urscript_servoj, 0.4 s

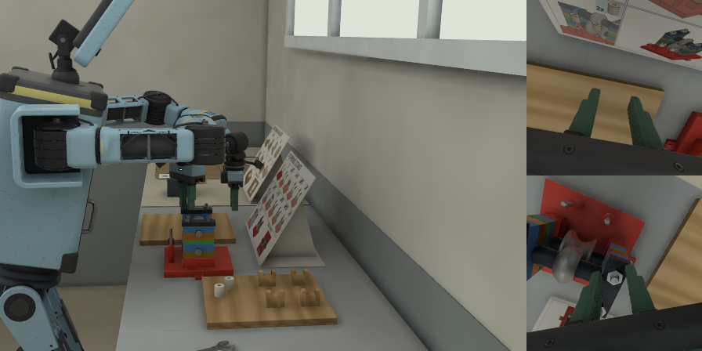R joints 102 8 -94 102 89 -87 -113, 360 38 163, 0 -1 -100, -46 89 -1, 28. L joints 105 33 -111 79 -83 71 36, 546 226 100, 1 0 -100, -14 -99 0, 35. Torso joints 500. Base. Camera 70 -1742 648, 27 94 -22, 96 -27 3
servoj([1.7771, 0.1357, -1.6369, 1.7831, 1.5562, -1.5190, -1.9711]) # right
rq_move(190) # right
servoj([1.8411, 0.5744, -1.9426, 1.3766, -1.4524, 1.2465, 0.6320]) # left
rq_move(173) # left
set_torso([0.500])
set_base([0.000, 0.000, 0.0000])

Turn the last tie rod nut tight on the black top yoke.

servoj([1.7705, 0.1385, -1.6300, 1.7876, 1.5438, -1.5229, -2.4975]) # right
rq_move(234) # right
servoj([1.8407, 0.5736, -1.9426, 1.3752, -1.4522, 1.2467, 0.6315]) # left
